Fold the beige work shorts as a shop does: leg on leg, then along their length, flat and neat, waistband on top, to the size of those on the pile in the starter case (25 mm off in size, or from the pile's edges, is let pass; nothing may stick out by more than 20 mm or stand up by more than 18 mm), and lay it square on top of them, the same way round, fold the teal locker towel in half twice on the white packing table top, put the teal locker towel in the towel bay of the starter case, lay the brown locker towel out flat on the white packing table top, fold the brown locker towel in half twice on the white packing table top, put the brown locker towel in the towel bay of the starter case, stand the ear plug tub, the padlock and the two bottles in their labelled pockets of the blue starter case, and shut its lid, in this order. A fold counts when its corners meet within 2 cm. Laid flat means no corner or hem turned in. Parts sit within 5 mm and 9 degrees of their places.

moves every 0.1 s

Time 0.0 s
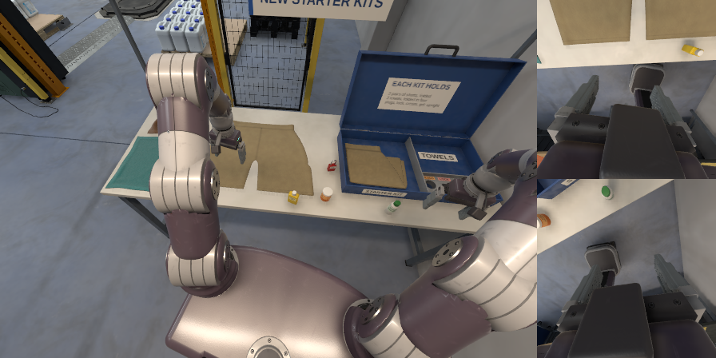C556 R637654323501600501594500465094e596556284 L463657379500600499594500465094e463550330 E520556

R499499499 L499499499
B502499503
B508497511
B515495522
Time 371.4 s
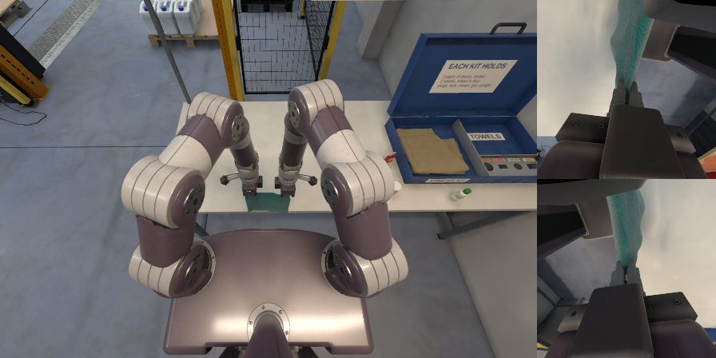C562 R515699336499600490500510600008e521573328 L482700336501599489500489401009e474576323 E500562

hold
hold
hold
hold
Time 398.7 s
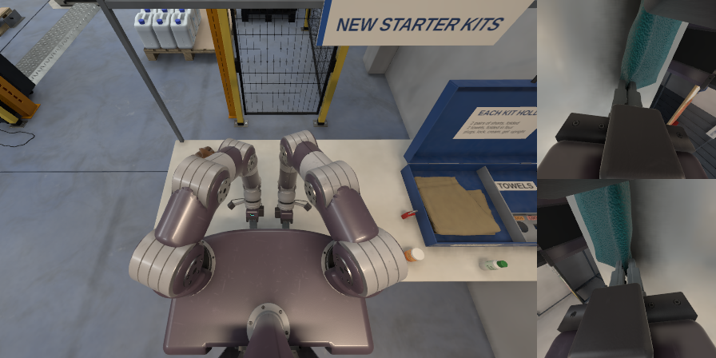C562 R517731306500576435501565576009e520619336 L482732307499576435500435424006e477620330 E500562

R500500500494500500500 L500500500493500500500
R501500500494500500500 L499500500495500500500
L499499500497500500500
hold
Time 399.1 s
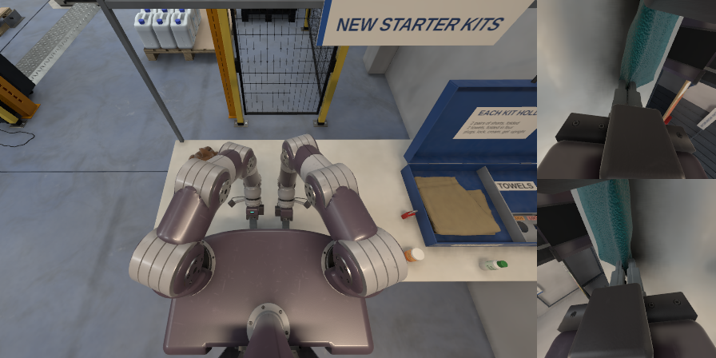C562 R517731307500571429500571571009e521622336 L482732307499571429500429429006e476624331 E500562

hold
hold
R500500500 L500500500
R500500501 L500501501501500500500e500500504
R500501502501500500500 L500501502
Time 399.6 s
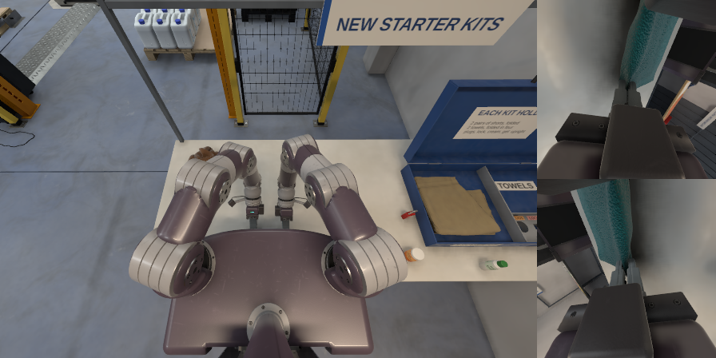C562 R517731307500571430500570571009e521622336 L482732308499571430499430429006e476624331 E500562

R500501502 L500501503
R500501502 L500501503501500500500
R500502502501500500500 L500502502
R500502502 L500502502
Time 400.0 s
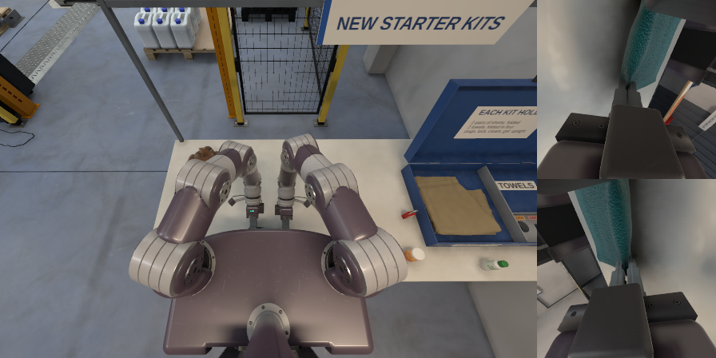C562 R516732308499572430501570572009e521622336 L482732309499572430499430428006e476624332 E500562

R500503502 L500503502
R500503502 L500503502
R500503501 L500503501
R500502501 L500503501
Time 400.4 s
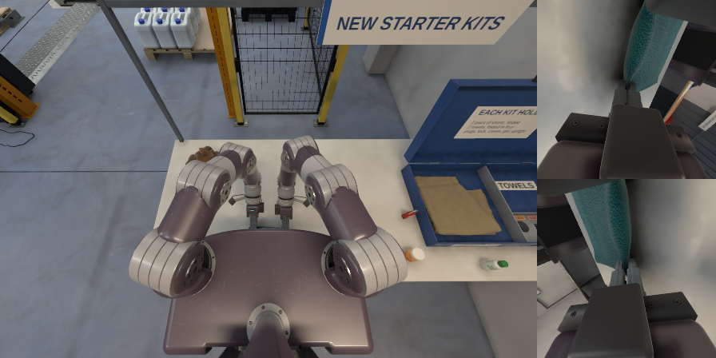C562 R516733309499572430501570572009e521624336 L482734310499572430499430428006e476626332 E500562

R501502501 L500503500
hold
R500500499
hold
hold
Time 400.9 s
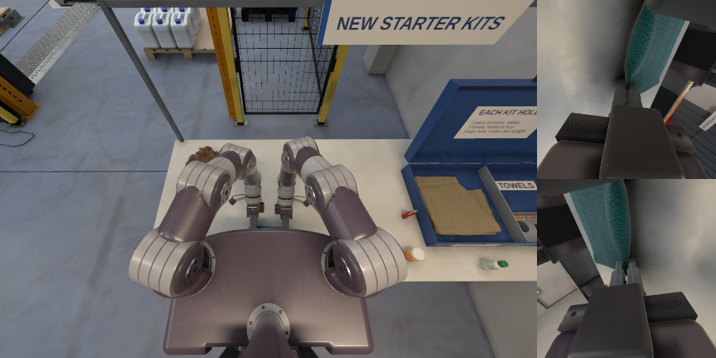C562 R517734310499572431501569572009e522625336 L482734311500572430499430428006e476627332 E500562

R500500499500500500505 L499500498501500500510
R500499499500500500510 L499499498500500500508
R500498499500500500504 L500498499
R500497499501500500500 L500497500501500500506
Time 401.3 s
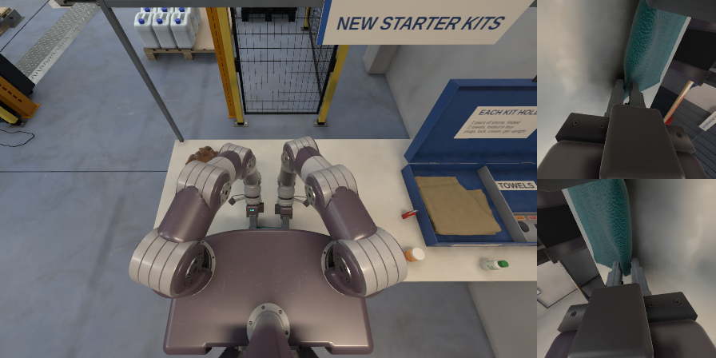C562 R517733310499572430501570572015e522624336 L482734310500572430499430428014e475626332 E500562

R500496500502500500505 L500496499
R500495501502500500509 L500495500502500500504
R500494501503500500500 L500494501504500500500
R500494501505500500506 L500493501505500500506
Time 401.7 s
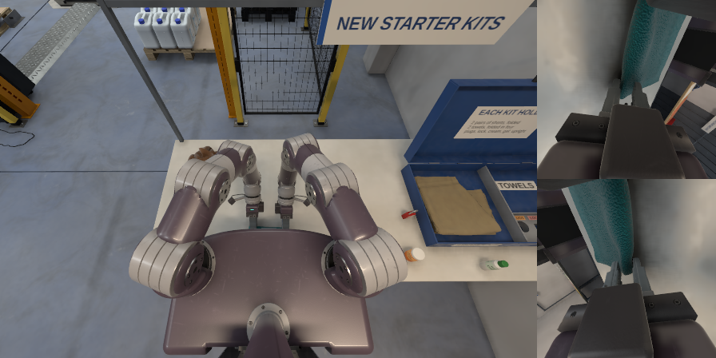C562 R517732310499574433501567574024e521621336 L482732311500574433499433426024e476623332 E500562

R500492501508500500500 L500492501507500500500
R500491500510500500506 L500491500510500501506
R500491499511500500500 L500491499512500501500
R500491498511500500505 L500490499512500500505
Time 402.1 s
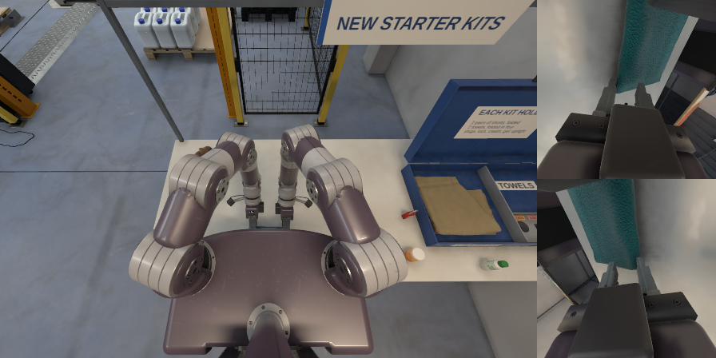C562 R517728311499583444501556583036e520612336 L482729311499583444500444417036e477613331 E500562

R500490498511500500500 L501490498510501500500
R500490498510500500503 L501491498509501500503
R500492498508500500500 L500492499508500500500
R500494498506500499500 L500493499506500500500
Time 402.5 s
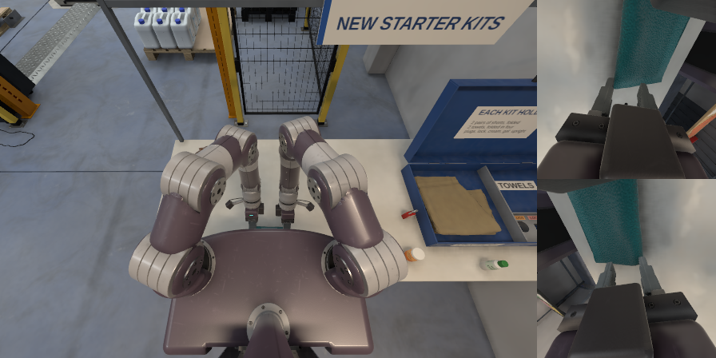C562 R517725310499590457501543590044e518603334 L482725311499590457499457410044e479604328 E500562

R500496499 L500496499503500500500e502493502
Le501498504
hold
hold
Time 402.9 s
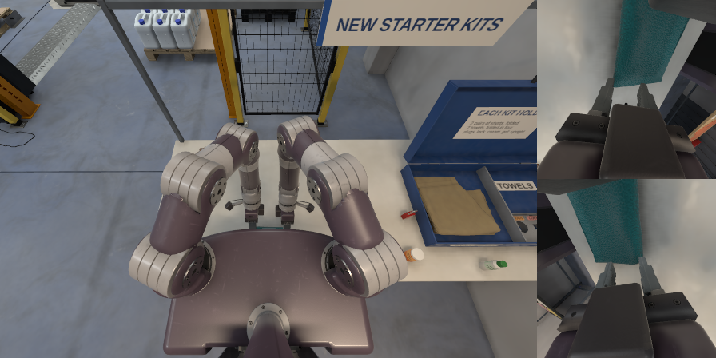C562 R517725310500591459501541591044e517603334 L482725311499591459499459409044e480603329 E500562

hold
hold
hold
R500499501 L500499501 B499500500
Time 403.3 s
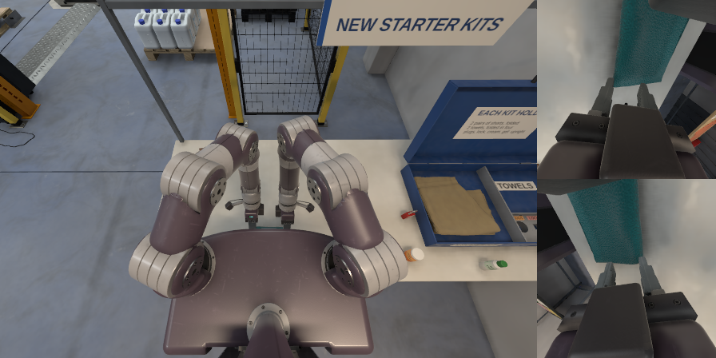C562 R517725310500591459501541591044e517603334 L482725311499591459499459409044e480603329 E500562

R500499503 L500499503 B497500500
R500499504 L500499504 B495500500
R500499505 L500499505 B493500500
R500499507 L500499507 B492500500
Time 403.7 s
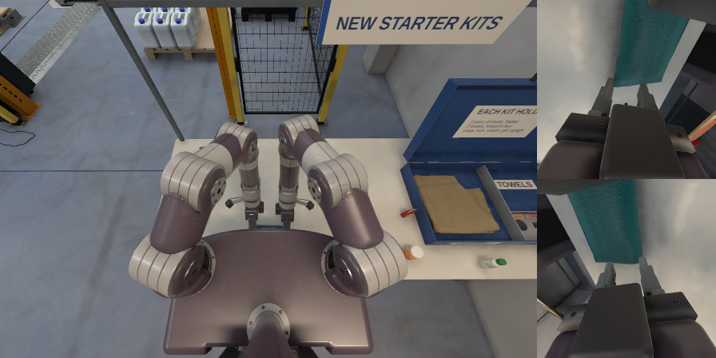C562 R517724313500591459501541591044e518602334 L482725313499591459499459409044e479603330 E500562

R499500508 L500499508 B491500500
R499500510 L500500510 B489500500
R500500512 L499500511 B488500500
R500499512 L500499512 B487500500
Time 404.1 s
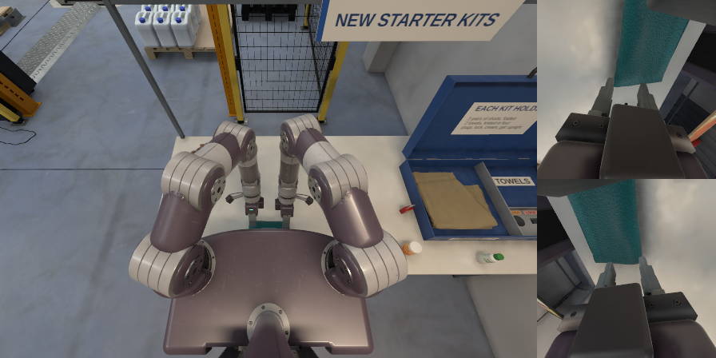C562 R516725318500591459501541591044e519603336 L482725319499591459499459409044e478604331 E500562

R500499513 L500499513 B486499500
R500500514 L500499514 B485499500
R500500515 L500499515 B485500500
R500499515 L499499516 B484500500
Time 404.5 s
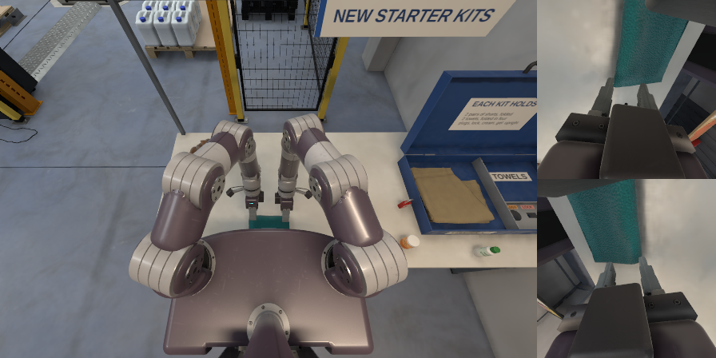C562 R516725325500591459501541591044e520604337 L482725325499591459499459409044e476605333 E500562

R499499516 L499499516 B484500500
R499500515 L500499515 B484500500
R500499516 L500500515 B483500500
R500499515 L500500516 B484500500
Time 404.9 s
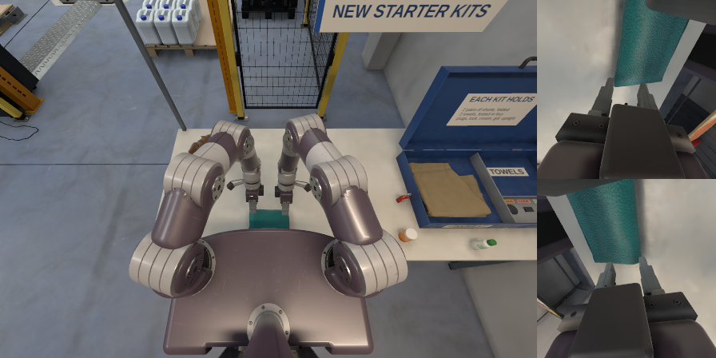C562 R517725332500591459501541591044e522605338 L482725333499591459499459409044e475607335 E500562

R500500515 L500499515 B484500500
R499500515 L499499514 B485500500
R500499513 L499499514 B486500500
R500499513 L500499513 B487499500
